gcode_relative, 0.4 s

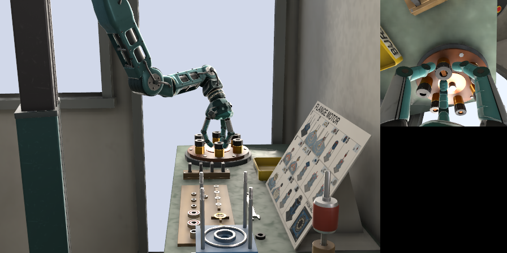R 467 127 78, 0 0 -100, -43 90 0, 41, tips 0 -28 152, 25 14 152, -25 14 152. Camera -9 -1375 505, 23 95 -23, 97 -24 -2

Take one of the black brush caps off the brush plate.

G91 G1 X-0.1 Y0.0 Z-4.4 A0.0 B0.0 C0.0 S15.0
M100 (thumb) 0.0 13.7 -6.9
M100 (index) -16.6 -10.2 -9.9
M100 (middle) 16.3 -9.7 -10.0
